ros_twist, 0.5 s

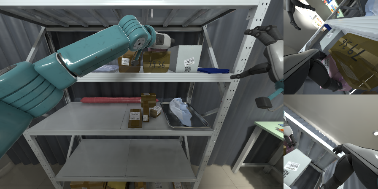R 495 -341 427, 99 14 0, 0 0 100, 96, tips 16 -25 115, 21 118 117, 4 119 118. L 650 -77 480, 100 0 6, 0 100 0, 72, tips 15 -4 125, 21 -90 126, 4 -91 126. Base. Head 0 22. Camera 138 0 425, 93 0 -37, 0 -100 0

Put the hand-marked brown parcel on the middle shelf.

right_twist: {linear: {x: 0.000, y: 0.000, z: 0.000}, angular: {x: 0.00, y: 0.00, z: 0.00}}
right_gripper: {position: 0.096}
right_thumb: {thumb_x: 0.000, thumb_y: 0.000, thumb_z: 0.000}
right_index: {index_x: 0.000, index_y: 0.000, index_z: 0.000}
right_middle: {middle_x: 0.000, middle_y: 0.000, middle_z: 0.000}
left_twist: {linear: {x: 0.000, y: 0.000, z: 0.000}, angular: {x: 0.00, y: 0.00, z: 0.00}}
left_gripper: {position: 0.096}
left_thumb: {thumb_x: 0.002, thumb_y: 0.038, thumb_z: -0.004}
left_index: {index_x: -0.001, index_y: -0.041, index_z: -0.006}
left_middle: {middle_x: -0.001, middle_y: -0.031, middle_z: 0.000}
cmd_vel: {linear: {x: 0.000, y: 0.000}, angular: {z: 0.000}}
head: {pan: 0.00, tilt: 0.00}
